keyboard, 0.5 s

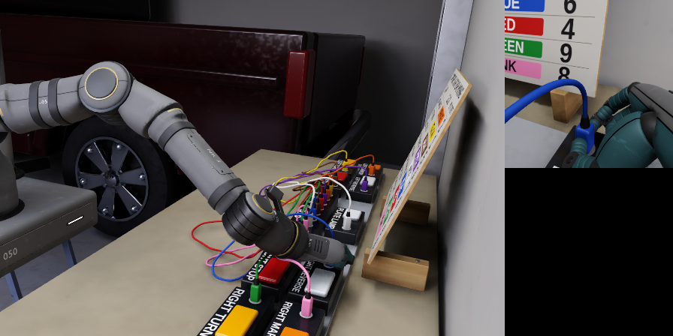R 163 389 719, 27 70 66, 94 -5 -34, 4, tips 19 27 90, 15 49 91, 5 38 52. Base. Camera 432, 2 29 96, 100 -6 0

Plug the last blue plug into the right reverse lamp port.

> d1 r9 s1 z5 thumb 2 -18 7 index -3 17 8
